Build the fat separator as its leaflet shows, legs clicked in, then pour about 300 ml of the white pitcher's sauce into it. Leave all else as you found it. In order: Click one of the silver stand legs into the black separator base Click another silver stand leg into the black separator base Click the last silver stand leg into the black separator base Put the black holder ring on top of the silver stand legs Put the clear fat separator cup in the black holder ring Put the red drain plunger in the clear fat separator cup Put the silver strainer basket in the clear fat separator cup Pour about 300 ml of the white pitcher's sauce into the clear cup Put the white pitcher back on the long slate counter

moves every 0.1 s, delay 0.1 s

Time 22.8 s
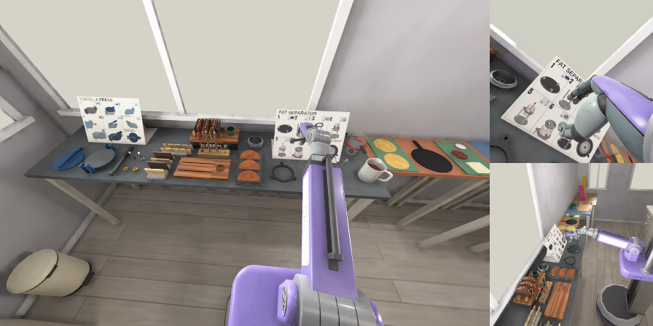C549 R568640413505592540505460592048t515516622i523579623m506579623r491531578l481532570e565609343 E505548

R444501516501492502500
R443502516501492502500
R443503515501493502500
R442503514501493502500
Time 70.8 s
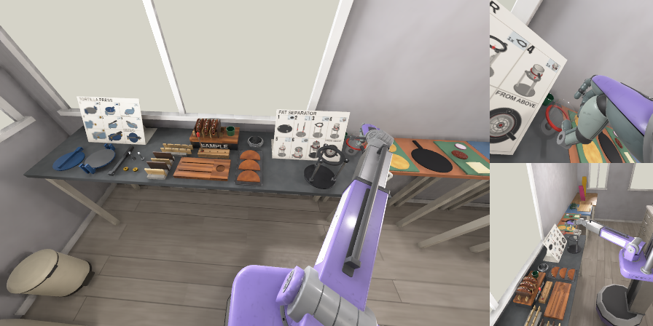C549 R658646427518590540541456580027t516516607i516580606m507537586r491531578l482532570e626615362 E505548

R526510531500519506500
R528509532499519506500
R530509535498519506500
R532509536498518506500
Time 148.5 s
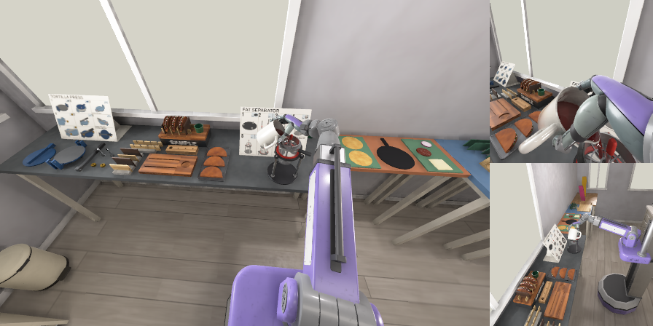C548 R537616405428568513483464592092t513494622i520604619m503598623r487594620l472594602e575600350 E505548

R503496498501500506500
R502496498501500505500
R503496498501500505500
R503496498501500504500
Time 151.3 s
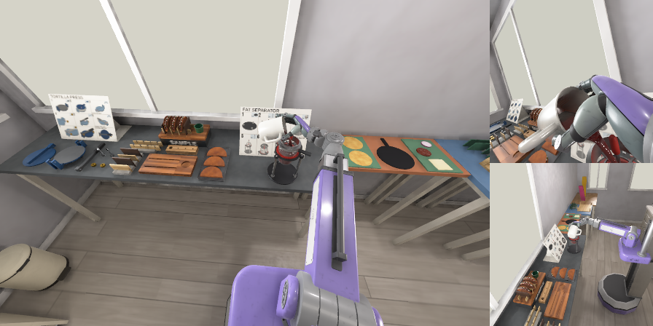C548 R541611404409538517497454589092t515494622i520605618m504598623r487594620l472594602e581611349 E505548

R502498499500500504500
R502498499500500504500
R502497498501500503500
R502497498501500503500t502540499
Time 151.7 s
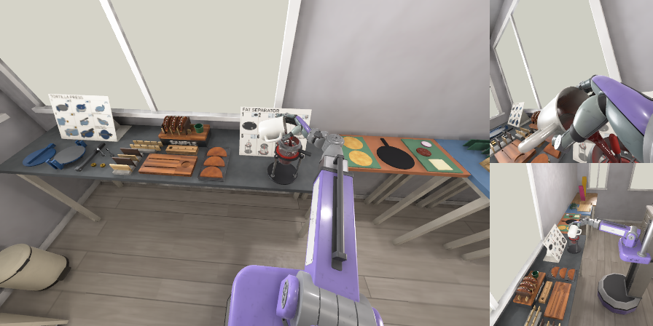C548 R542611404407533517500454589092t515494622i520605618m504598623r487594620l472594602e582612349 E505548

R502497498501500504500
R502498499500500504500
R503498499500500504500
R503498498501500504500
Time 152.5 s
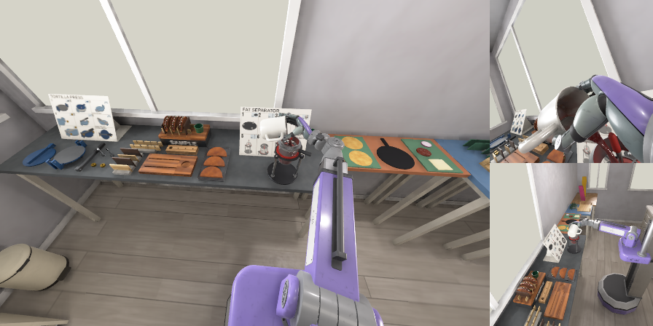C548 R543610404405526518503452588092t514494622i520605618m504598623r487594620l472594602e582615349 E505548

hold
hold
hold
R498499499499500496500
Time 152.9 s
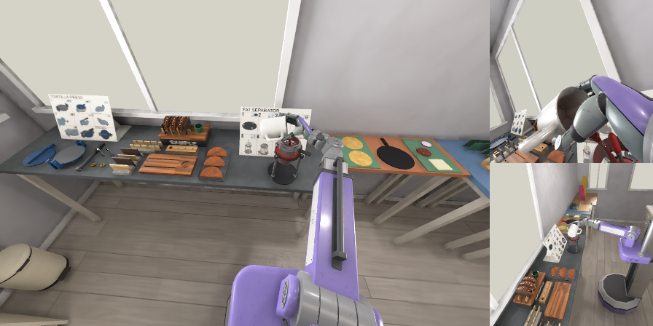C548 R543610404405526518503453588092t514494622i520605618m504598623r487594620l472594602e582615349 E505548

R495500499498500491500
R493502500498500486500
R492504500497500483500
R492504501497500481500
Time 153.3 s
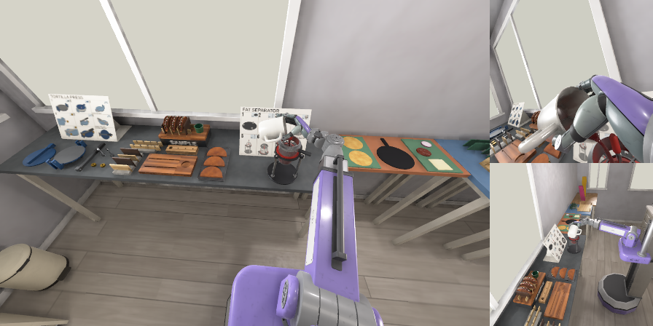C548 R541612404410540517496455589092t514494622i520605618m504598623r487594620l472594602e580609349 E505548

R493504500497500481500
R493505500497500481500
R493506500497500481500
R494506500497500481500
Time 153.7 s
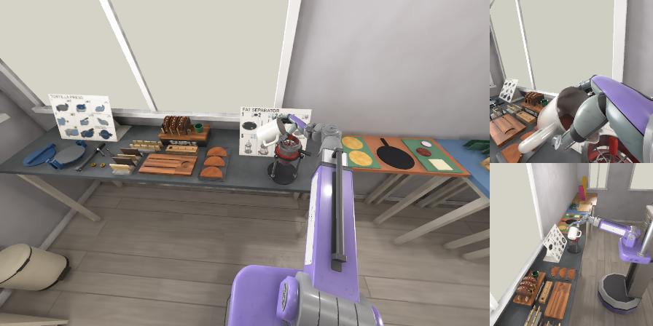C548 R538616405424563514485462591092t514494622i520605618m504598623r487594620l472594602e575600350 E505548

R493506500497500481500
R490504501497500481500
R486501502497500481500
R485499502497500481500
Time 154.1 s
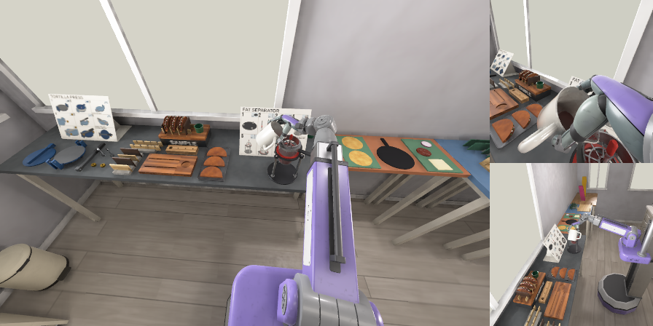C548 R535619405444582510476472593092t515494622i520605618m504598623r487594620l472594602e566593352 E505548

R484500501497500481500t501540499i499484504m501483500r502495501
R485500501497500481500
R487500501497500482500
R490499501497500485500
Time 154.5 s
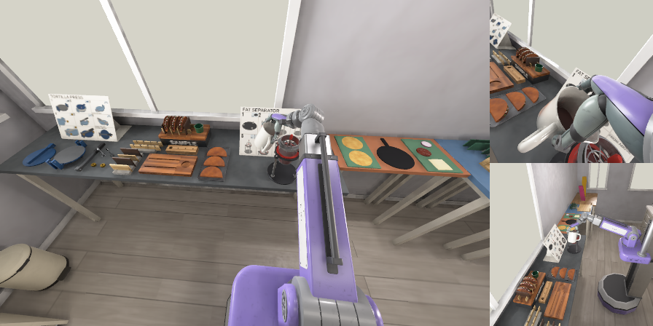C548 R529621406468595506470484594092t515494622i521605618m504598623r488594620l472594602e554586355 E505548

R493499500498500489500
R497498500499500494500
R499498499
hold
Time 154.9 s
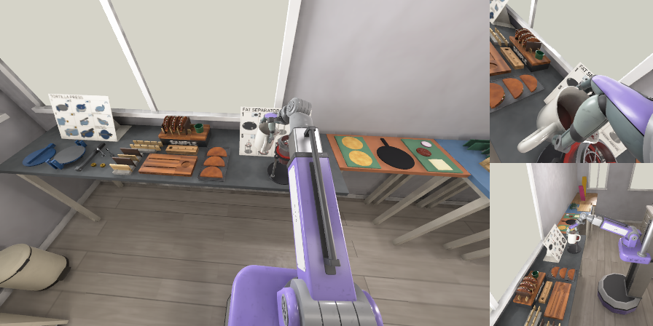C548 R527621407481598503468491594092t515494622i521605618m504598623r488594620l472594602e549583356 E505548

hold
hold
hold
R504483498505498500500
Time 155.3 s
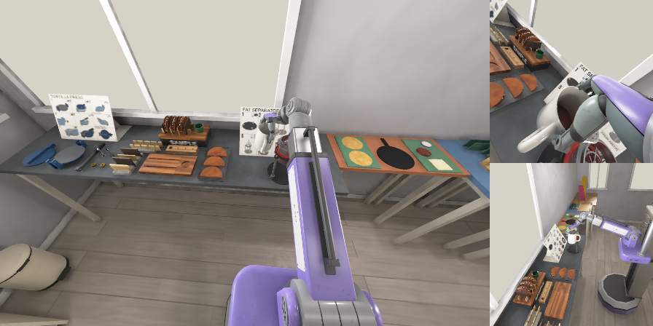C548 R527621407481598503468491594092t515494622i521605618m504598623r488594620l472594602e549583356 E505548

R508467497510496500500
R513453496514495499500
R517447497516493498500t499540499r500495501
R524447497516492497500
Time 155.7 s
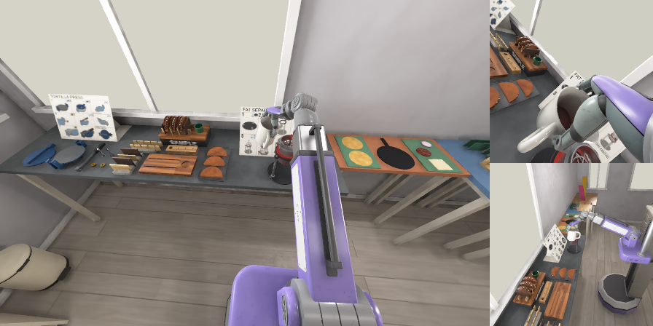C548 R530608407482597517463478590092t515494622i521605618m504598623r488594620l472594602e553574351 E505548

R531451498514491496500
R540460500511491495500
R546471502508491493500
R552486503505490492500
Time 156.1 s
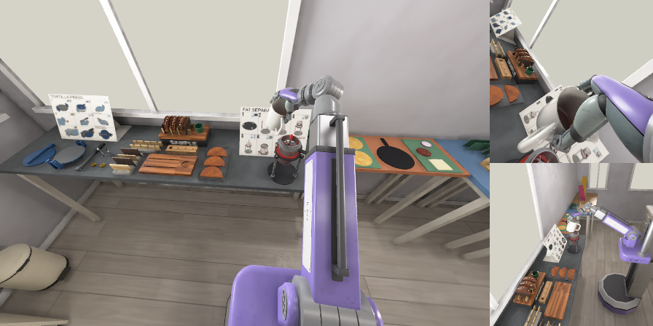C548 R544590407485594532450465579092t515494622i521605618m504598623r487595620l472594602e567564350 E505548

R555500504503490492500
R555514506501490492500
R553523508500489491500
R548530508500489491500
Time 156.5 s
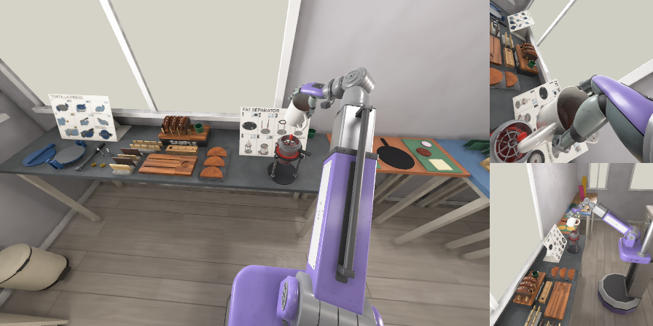C548 R565592410491594534435468569092t515494622i521605618m504598623r487595620l472594602e586565356 E505548

R544534507500489491500
R541539505499489491500
R539542502499488490500
R537543498499489490500
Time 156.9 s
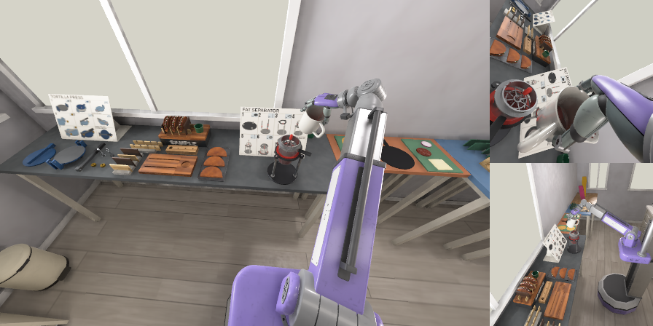C548 R583608413497595532421478558092t515494622i521605618m504598623r487595620l472594602e601576362 E505548

R535544494499489491500
R534544490499489491500
R534544489499489491500
R533543488499490492500
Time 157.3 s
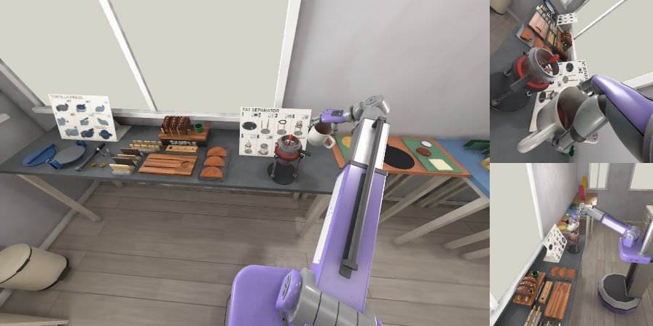C548 R598627410503595531411489544092t515494622i521605618m504598623r487595620l472594602e612589364 E505548

R533544489498490492500
R533545489495491494500
R533545490492491496500
R532544491488492499500
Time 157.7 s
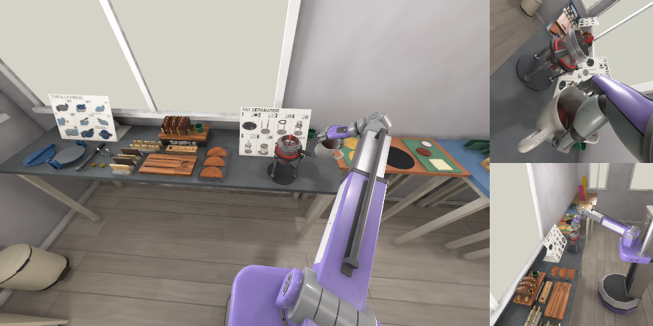C548 R612646406508596528405499531092t515494622i521605618m504598623r487595620l472594602e623602367 E505548

R530543492484493501500
R525539494483494503500
R520535496484495505500
R514526497488497504500
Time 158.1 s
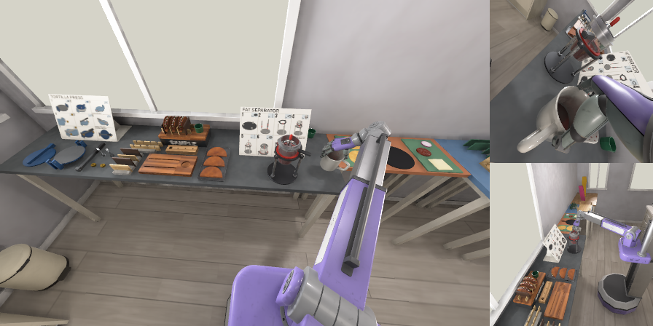C548 R623664403503600508402501521092t515494622i521605618m504598623r487595620l472594602e636616377 E505548

R507517498493498502500
R502511498
R500509499
R499505499
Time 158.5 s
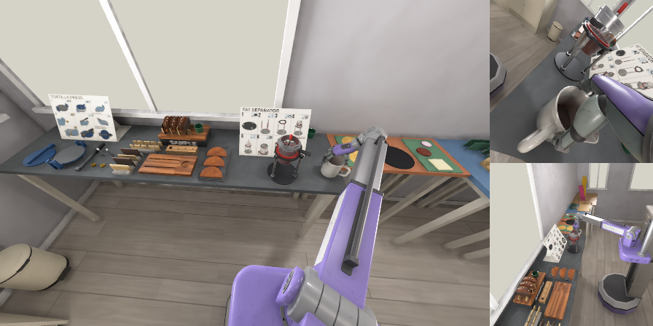C548 R625672402499600499402500518092t515494622i521605618m504598623r487595620l472594602e639622380 E505548

hold
Rt498540499m502483500r501495501
hold
hold
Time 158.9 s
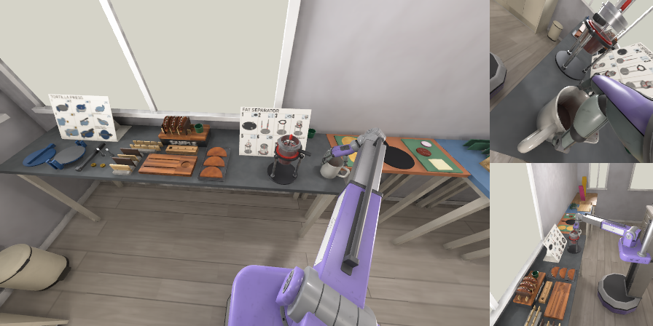C548 R625673402500600499402500519092t514494622i521605618m504598623r487595620l472594602e639623380 E505548

Rt499520502i499492503m501491501r501497500
Rt501500500i499500500m499500500r500499500
Rt500499500i499500500r499500500l500501500
Ri500499500m500501500r500501500l500501499
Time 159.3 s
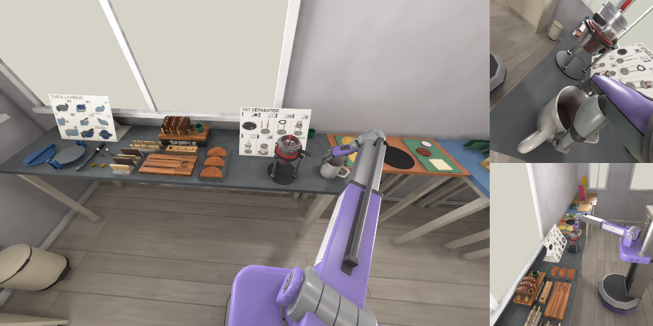C548 R625673402500600499402500519093t515492622i521608617m503599624r487595620l472594602e639623380 E505548

Rt499500500i500500499l500502499
R500497499t499500500i500501499m501501500r500501500l500502499
R500486499501500499500t499496499i500505496m500505499r500505501l500506497
R499474499503500499500t499490496i500507494m500512496r500515496l500510494
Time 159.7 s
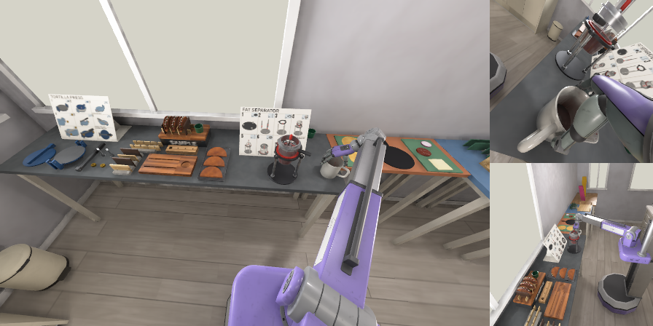C548 R625673402500600499402500519093t515491621i521609617m504600624r487597620l472596601e639621380 E505548

R499466497505500498500t500488494i500509493m500515493r500517493l500514491
R501464494506500497500t501489495i500509493m500512493r500519490l499514489
R503461488510500494500t499490496i500510492m500510493r500515490l498513488
R504458483515500492500t500492495m500508494r500508494
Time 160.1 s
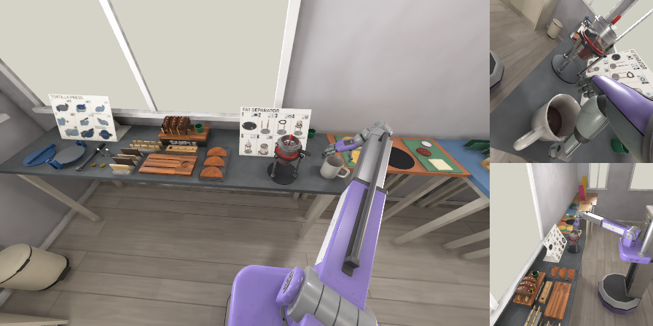C548 R626659401503600506402502519093t515478616i521620608m504615617r487617613l471612591e637608374 E505548

R505456478518500491500i500503498l499505495
R506457478518500491500i500499501l500503496
R505462481515500492500i500498502l500501498
R504470485512500494500i500497502l501500500
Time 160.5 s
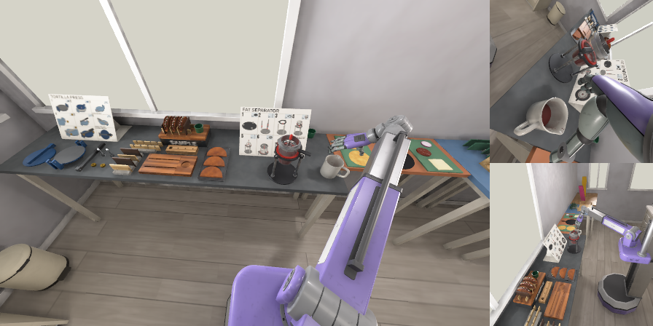C548 R628642394515594530403509520093t513472613i521624605m504622612r487622608l470619583e632594356 E505548

R502483491507500496500i500498502l500499502
R501494497l501498502
Ri500499501
R500500500
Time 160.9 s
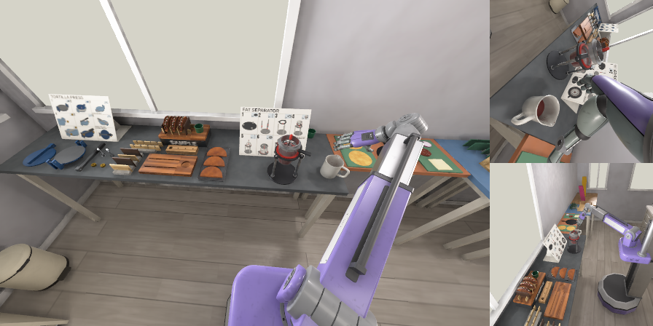C548 R629636392520590538403512521093t515471611i521622607m504622612r487622608l470618585e631591351 E505548

Rl500500501
Rl500499501
Rl500500501
R499500500
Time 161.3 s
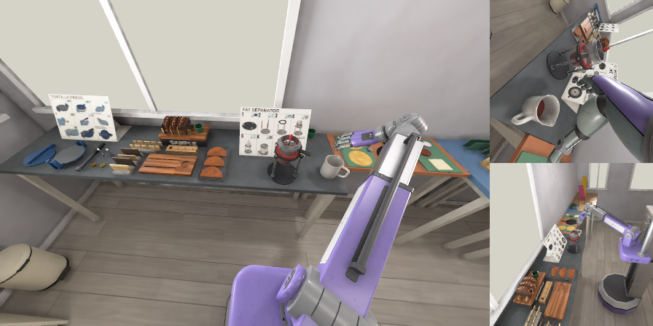C548 R629636392520591537403512521093t515472612i521621607m504622612r487622608l470617586e631591351 E505548

hold
hold
hold
hold
